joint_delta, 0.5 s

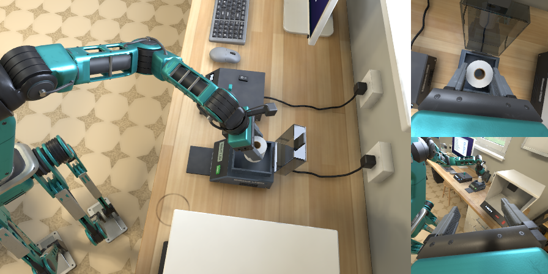R joints 35 38 -2 128 -69 81 -46, 340 -104 371, 5 95 -29, 91 8 41, 94. L joints -9 62 24 101 -137 86 44, 400 599 140, 34 37 -87, 74 -68 0, 54. Torso joints 166. Camera 632 230 954, -36 30 -88, 61 79 2

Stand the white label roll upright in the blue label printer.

L485475481491474462504493
